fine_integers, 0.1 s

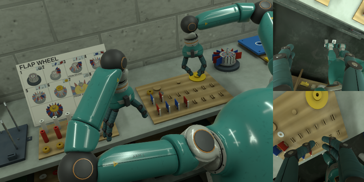R 464 -152 131, -7 -7 -99, -69 -71 10, 18, tips 0 -18 146, 12 17 147, -12 17 147. L 311 319 208, 0 0 -100, 0 -100 0, 126, tips 0 75 145, 12 -74 147, -12 -74 147. Base. Camera -270 594 777, 71 -41 -57, -57 -81 -13
46431,-15184,13128,28217,-11484,-522,1781,0,-1790,14553,1151,1692,14698,-1151,1711,14665,31110,31857,20782,-31410,-23,5,12610,0,7514,14544,1151,-7405,14655,-1152,-7406,14655,0,0,0

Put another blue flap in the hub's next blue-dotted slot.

45635,-8472,11966,29380,-8290,-404,1801,0,-1726,14548,1152,1656,14685,-1151,1722,14660,31121,31876,20842,-31422,-23,-8,12610,0,7514,14544,1151,-7405,14655,-1152,-7405,14655,18,15,1
